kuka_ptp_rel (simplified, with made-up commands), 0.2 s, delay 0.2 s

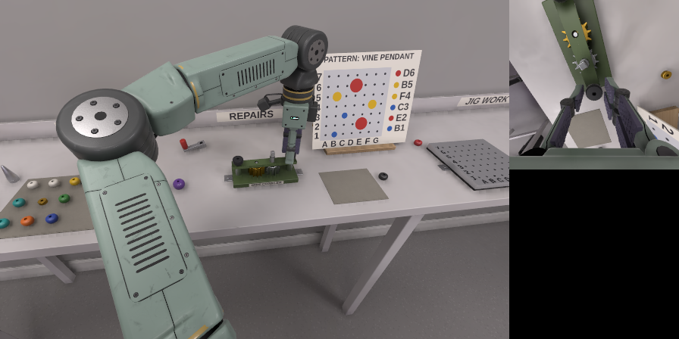R joints -39 113 84 91 67 95 -134, 736 -95 72, 0 0 -100, 98 -18 0, 35. Torso joints 557. Camera 240 -1 445, 76 0 -66, -1 -100 0

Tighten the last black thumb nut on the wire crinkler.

PTP_REL {A1 0.00, A2 0.04, A3 0.05, A4 -0.07, A5 -0.02, A6 -0.02, A7 -0.14}
